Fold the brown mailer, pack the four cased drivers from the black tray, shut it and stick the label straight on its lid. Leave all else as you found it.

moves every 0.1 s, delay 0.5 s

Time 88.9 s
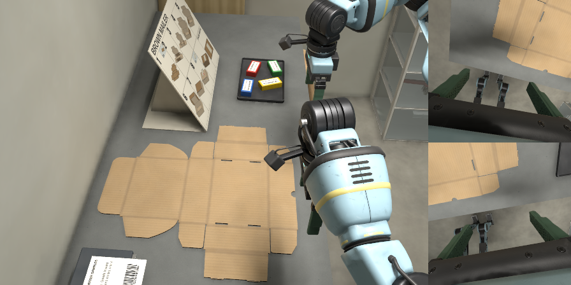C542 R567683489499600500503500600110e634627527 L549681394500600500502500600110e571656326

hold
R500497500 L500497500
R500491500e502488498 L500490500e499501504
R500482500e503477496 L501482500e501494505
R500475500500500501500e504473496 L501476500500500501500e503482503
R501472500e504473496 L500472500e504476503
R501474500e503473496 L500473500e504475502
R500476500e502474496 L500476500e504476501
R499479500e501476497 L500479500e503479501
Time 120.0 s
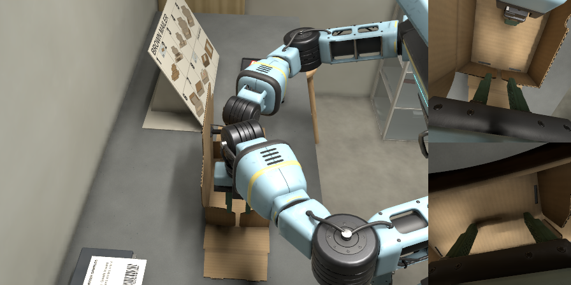C542 R520727459500600500508500600090e564669523 L518715420500600500600500493031e554659352

R509505565501492499469e526501550
R509508565501491499500e530500548
R509510565501491499500 L500506500500500500500
R509513564501491499500
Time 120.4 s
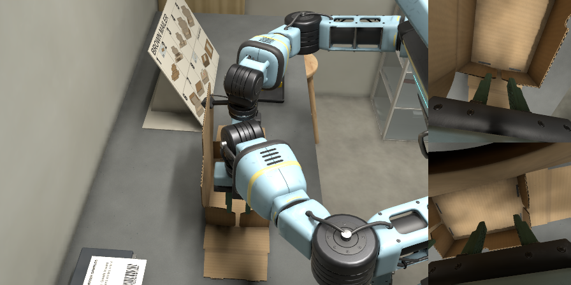C542 R521707465499600500505500600045e564659530 L518715420500600500600500493031e554658352

R508518559501492499500
R505532539501495499500
R503544518
R501542504500499500500
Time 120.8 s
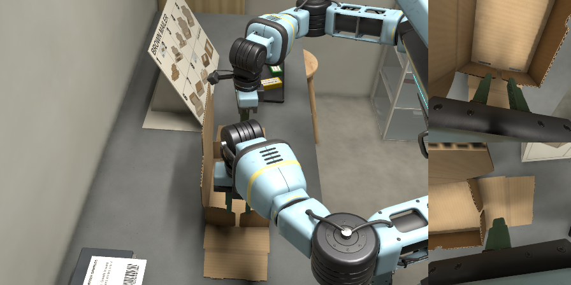C542 R525707493500600501493498600000e574658551 L518715420500600500600500493031e554658352

R500530499e501509498
R499516496
R499505494
R499502493
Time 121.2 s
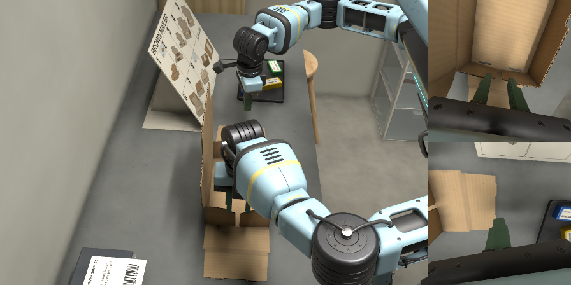C542 R528716516500600503482498598000e587661564 L518715420499600500600501493031e554658352

R499502492
hold
hold
hold
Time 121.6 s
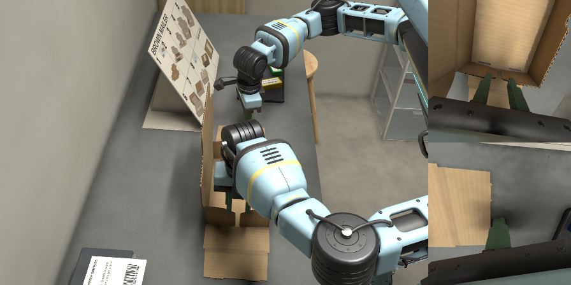C542 R528729517500600503481497598000e588666564 L518715420499600500600501493031e554657352

R499496496
R499490495
R499483493
R498480491
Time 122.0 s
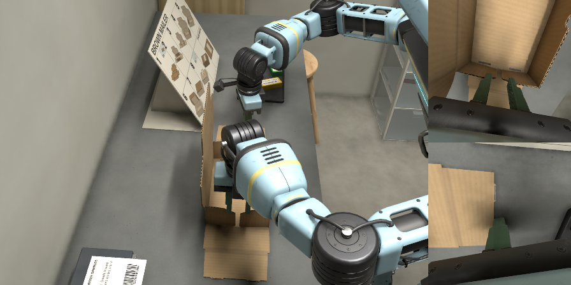C542 R528729515500600503481497598000e587666563 L518715420499600500600501493031e554658352

R498479487499500500500
R498480483
R498482479
R497486477
R496494475497504500500
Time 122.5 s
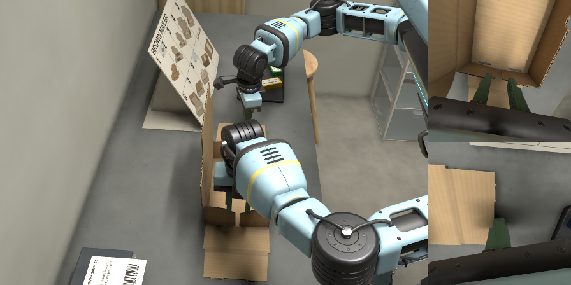C542 R528725515500600504481497598000e586665563 L518715420499600500600501493031e554658352

R495503475496509501500
R494510479494512500500e495506493
R493512484491512500500e499507497
R493516492490512500500e504510502
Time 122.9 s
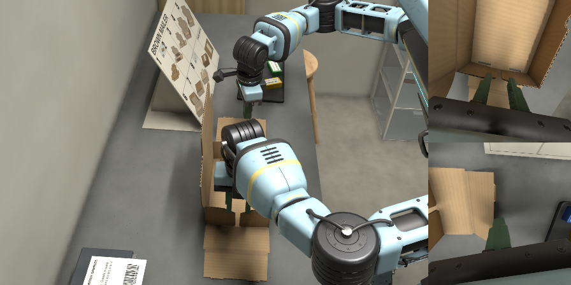C542 R528717510500600504482496598000e584662561 L518715420499600500600501493031e554658352

R494518498490511500500
R495510498491507502500
R495503496493503504500
R496489493493502506500
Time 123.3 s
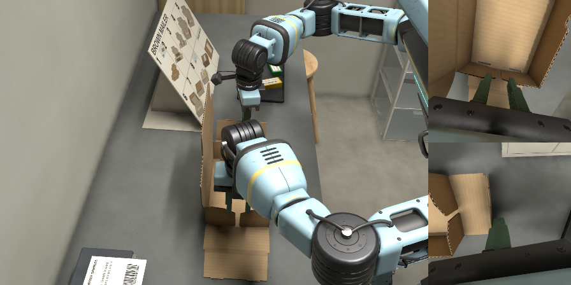C542 R526716501500600499492501600000e580663557 L518715420499600500600501493031e554658352

R497484492491502507514
R497483491491502508512
R496485488491502508524
R496487484492502508500
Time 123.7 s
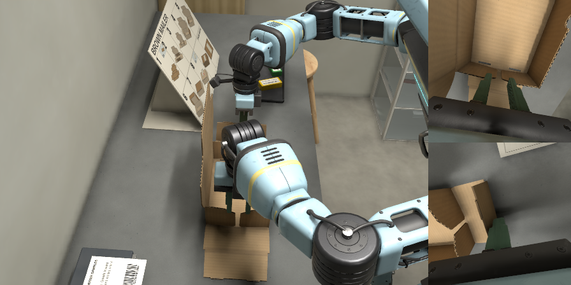C542 R524722499498599485507515599000e583667559 L518715420499600500600501493031e554658352

R495490481493503509531
R495493477495503510500
R494495474497503509509
R494497472500503509500
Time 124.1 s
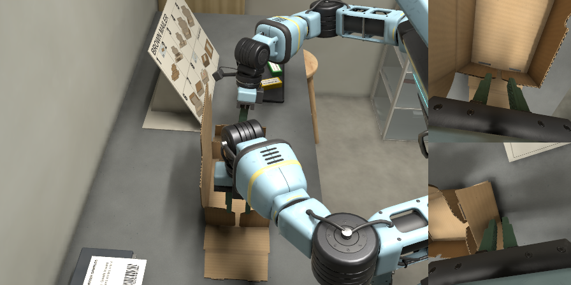C542 R523716496488596474507527596012e587667563 L518715420499600500600501493031e554658352

R494499472503504508500e486501486
R493502473507503508500
R492504476511503508500
R493507485515503509500
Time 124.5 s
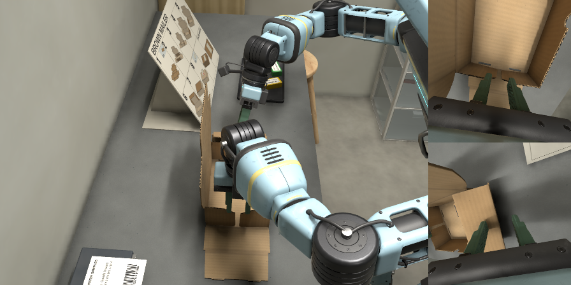C542 R521711489475590465507537593046e588668564 L518715420499600500600501493031e554658352

R495510493517503510503
R496513500517502511500
R497514502515501511495
R497513505512501510500
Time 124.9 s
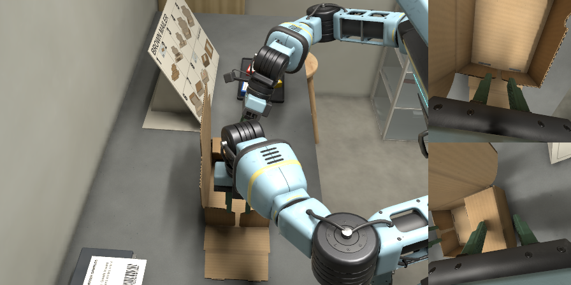C542 R519710477462588470507535594052e582669558 L518715420499600500600501493031e554658352

R497512506510500508489e497503495
R498511508506500506500e501502500
R499509509502500505485e505504505
R499505507e504502505
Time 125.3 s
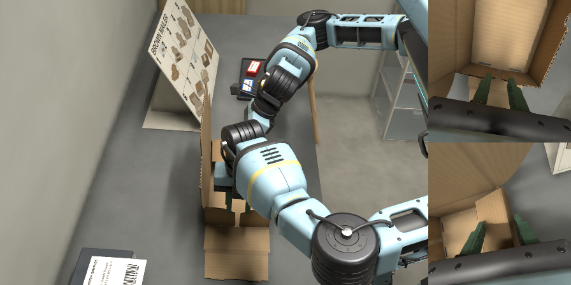C542 R517714473448585492507513599055e575670548 L518715420499600500600501493031e554658352

R499502506501501501487
R499500505
R499499504501501500490
R499499503501501499491
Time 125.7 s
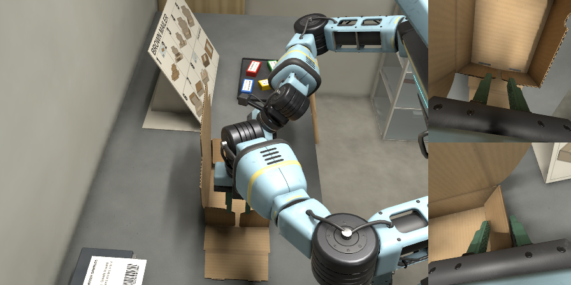C542 R516719475438578504507500600040e574672546 L518715420499600500600501493031e554658352

R499499503501501499492
R499499502501501500492
R499500502501501500492
hold
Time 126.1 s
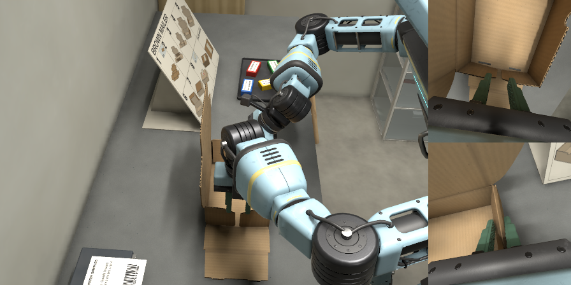C542 R516720476436576504506501600019e576672548 L518715420499600500600501493032e554658352

hold
hold
hold
hold
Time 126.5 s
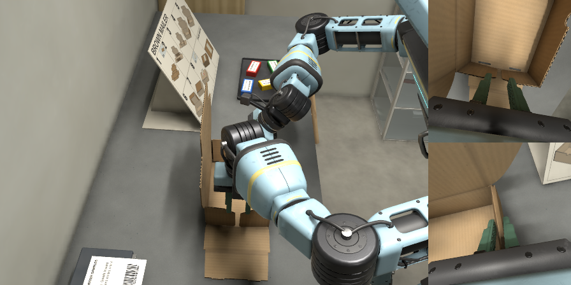C542 R516719477436577504506501600015e576672548 L518715420499600500600501493031e554658352

hold
hold
hold
hold
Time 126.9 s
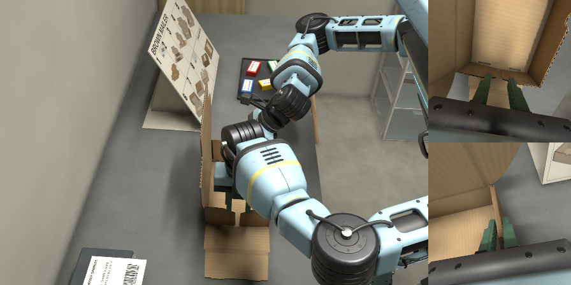C542 R516719477436577504507501600012e576672548 L518715420499600500600501493031e554658352

hold
hold
hold
R498500500501501500490
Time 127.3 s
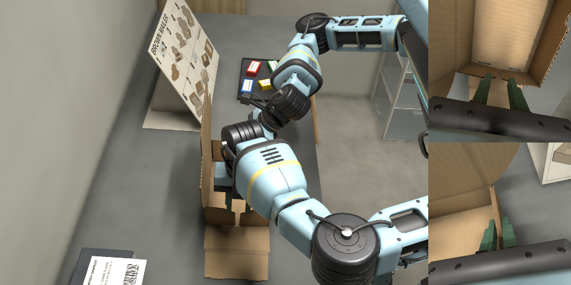C542 R516719477436577504507500600011e576672548 L518715420499600500600501493031e554658352

hold
hold
hold
hold
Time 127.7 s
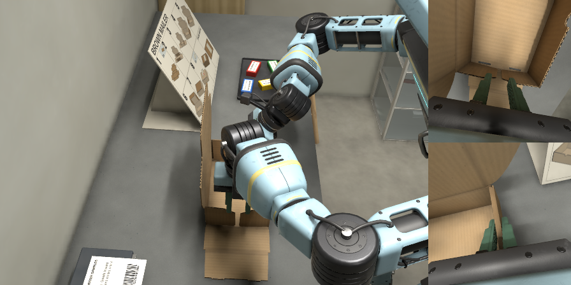C542 R516719477436577504507500600011e576672548 L518715420499600500600501493031e554658352

hold
R499501499
hold
hold
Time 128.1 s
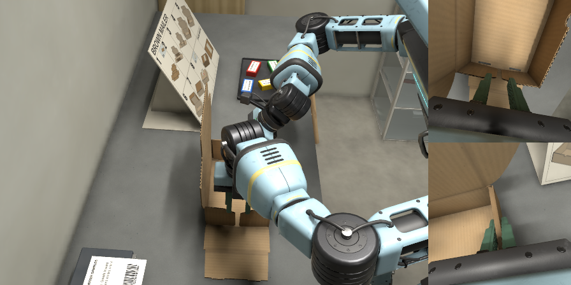C542 R516719477436577504507500600009e576672548 L518715420499600500600501493031e554658352

hold
R499502499501501500507
R499506500504501500500
R499512501508501500500
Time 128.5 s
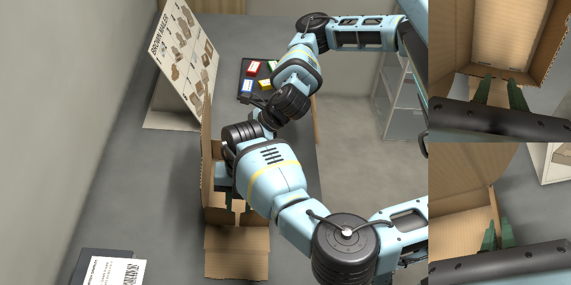C542 R516719477436577504507500600009e576672548 L518715420499600500600501493031e554658352

R499515502510501499500
R499520502510501499507
R498525502508501499500
R497527502504501498507
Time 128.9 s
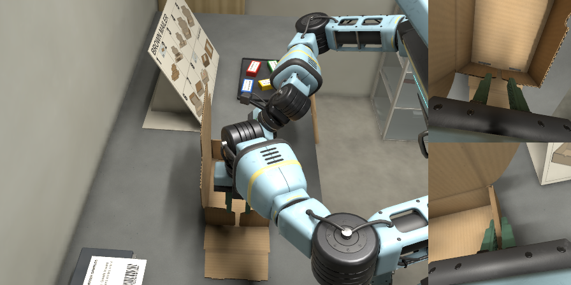C542 R516719477436577505507500600009e576672548 L518715420499600500600501493031e554658352

R497528502
R496524501503501499507
R496524501
R495523501502501501515
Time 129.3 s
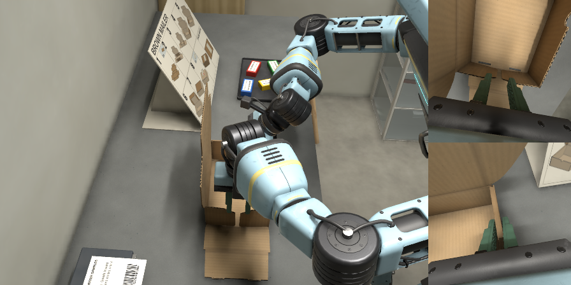C542 R516720478435575512506490599014e574672545 L518715420499600500600501493031e554658352

R495522501502501501507
R495520501502501502497
R495519501502501503497
R495518501502501503497
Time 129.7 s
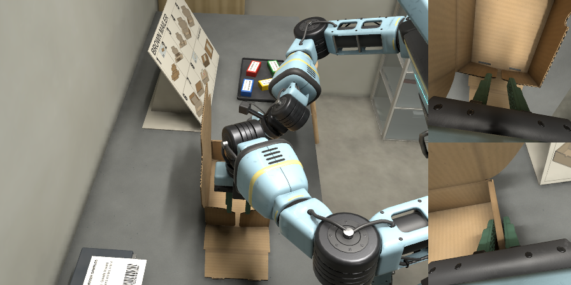C542 R516724478437577514506488599017e574674544 L518715420499600500600501493031e554658352

R496513501e499503497
R497508500
R497507500
R497507500
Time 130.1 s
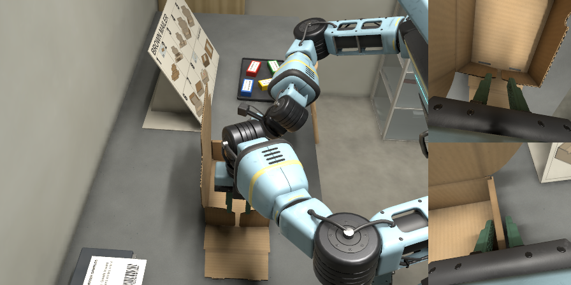C542 R516725478439578514506487599026e574674543 L518715420499600500600501493031e554658352

hold
R498508500
L500504499
L501494495500499499500
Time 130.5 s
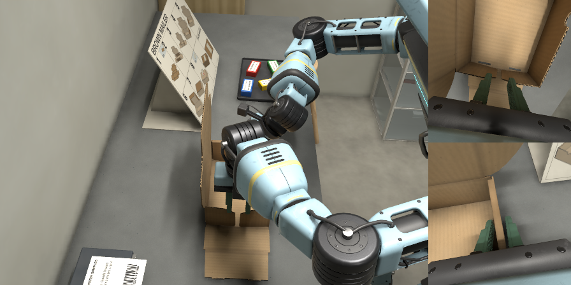C542 R516725478439578514506486599023e573673543 L518715420499600500600501493031e554658352

L502483489500494499500
L501482479500481500500
L501489471500469500468
L501496465500463499500e513496471
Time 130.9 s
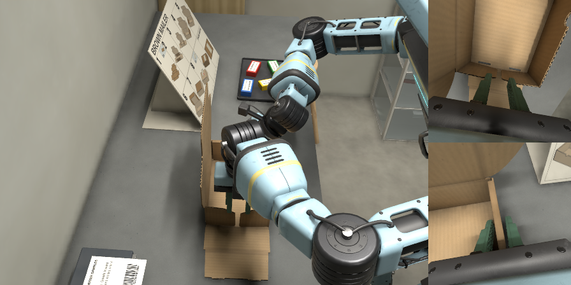C542 R516724478438577515506486599023e573673543 L518715420499600500600501493031e554658352

L501500462499460499500e515497470
L500508459499460500500e517501470
L500516457499460500500
L499522456499460500500
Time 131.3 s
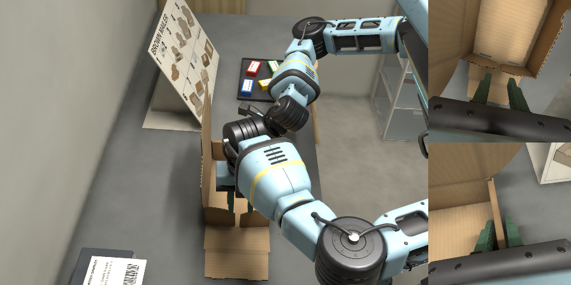C542 R516724478438577515506486599023e573673543 L519709415500600500600500506031e555656347

L499527459499461500500
L499533469499470500500
L499536481499481500500
L499532492499491500500
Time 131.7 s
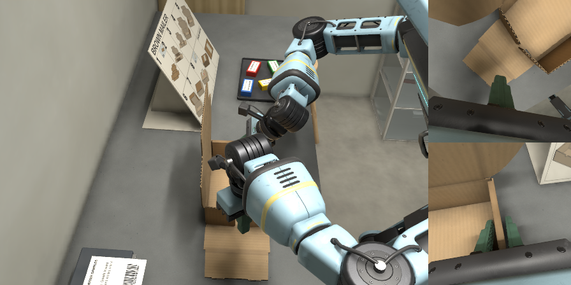C542 R516724478438577515506486599023e573673543 L519710396499600500576501565000e564656331

L499524499e499506502
L499514504
L499505505
L499502507
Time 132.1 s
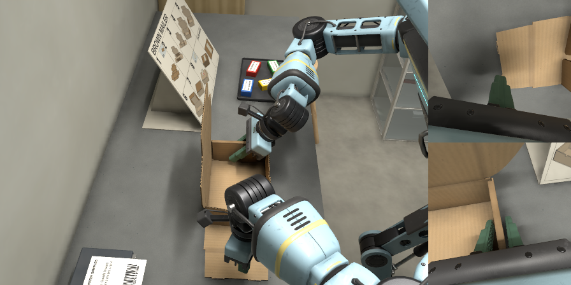C542 R516724478438577515506486599023e573673543 L520720382499600498538502592000e569660324

L500502507
hold
hold
L500496505
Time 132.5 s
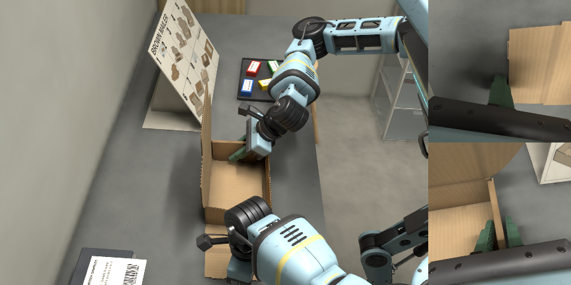C542 R516724478438577515506486599023e573673543 L520730380499600497531503595000e570663325

L500489506
L500483508
L500481510
L500480512
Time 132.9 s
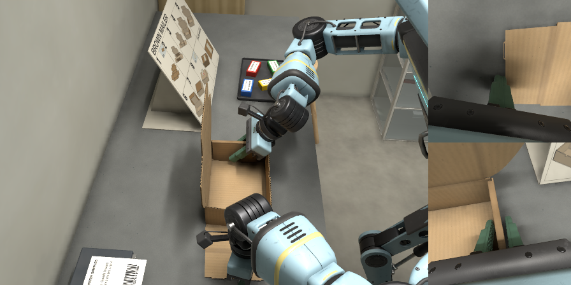C542 R516724478438577515506486599023e573673543 L520730381499600497530503595000e569664325

L500480515
L501483519
L501487523501500499500
L500495524502496499500
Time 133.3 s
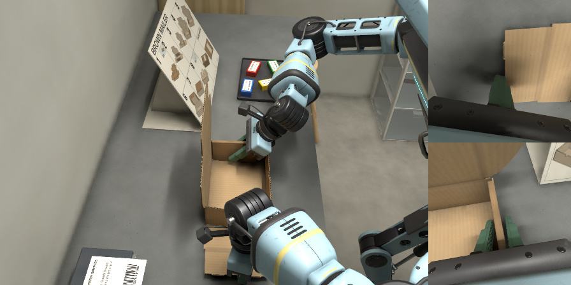C542 R516724478438577515506486599023e573673543 L520726382499600496530504595000e569662326

L499503524504492499500
L496510521507489499500
L494513517509488499500e500507503
L494516509510488499500
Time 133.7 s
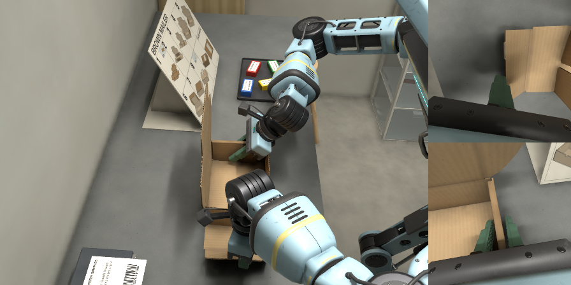C542 R516724478438577515506486599023e573673543 L520718387499600497530504595000e566659328

L494517503510489499500
L495511502509493500500
L496501504508497502500
L497489507509499505500
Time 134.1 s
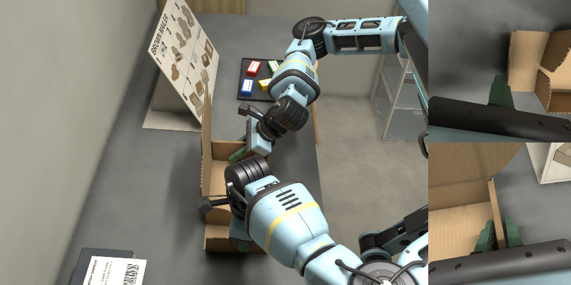C542 R516724478438577515506486599023e573673543 L519717396500600502520498598000e564661332

L497484508509499507514
L497483510510498507512
L497485512510498506530
L498488515509498507500
